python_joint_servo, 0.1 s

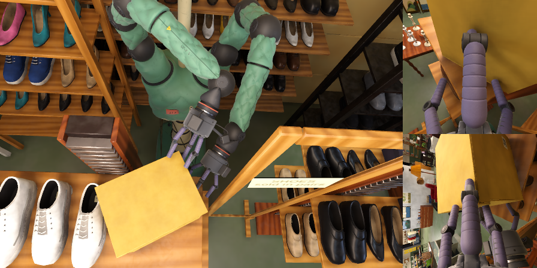R joints -46 15 27 81 -78 74 134, 574 14 1530, 75 -43 -50, -65 -61 -45, 52. L joints -1 -13 67 79 109 23 -109, 631 67 1360, 76 -53 -38, -29 -79 53, 98. Torso joints 490. Camera 797 22 2189, -42 7 -91, -1 100 8
right.servo_j([-0.801, 0.260, 0.478, 1.414, -1.355, 1.299, 2.331])
right.gripper.move(0.052)
left.servo_j([-0.013, -0.221, 1.163, 1.375, 1.905, 0.393, -1.905])
left.gripper.move(0.098)
torso.move(0.490)

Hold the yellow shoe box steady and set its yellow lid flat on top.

right.servo_j([-0.799, 0.259, 0.495, 1.426, -1.375, 1.293, 2.363])
right.gripper.move(0.051)
left.servo_j([-0.016, -0.218, 1.162, 1.371, 1.905, 0.390, -1.904])
